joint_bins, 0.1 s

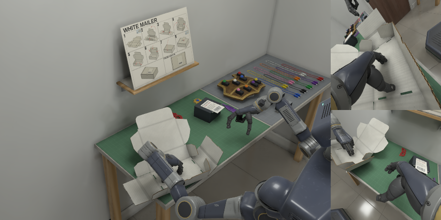R joints 39 56 -37 89 65 -93 12, 542 -174 904, -14 40 -91, 94 34 0, 83, tips 15 -2 124, 24 96 125, 7 96 126, -10 40 66, -22 39 60. L joints 26 66 -42 43 76 -96 -84, 595 199 779, 1 -1 -100, 2 100 -1, 79, tips 15 1 124, 24 -93 125, 6 -93 125, -10 -40 66, -21 -39 60. Torso joints 440. Base. Camera -263 921 1952, 64 -51 -58, -62 -78 1

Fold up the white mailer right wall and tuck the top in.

128 128 128 128 128 128 128 222 128 128 128 128 128 128 128 128 128 128 128 128 128 128 128 131 123 125 140 128 131 138 202 128 127 129 128 128 128 128 128 128 128 128 128 128 128 128 128 128 128 128
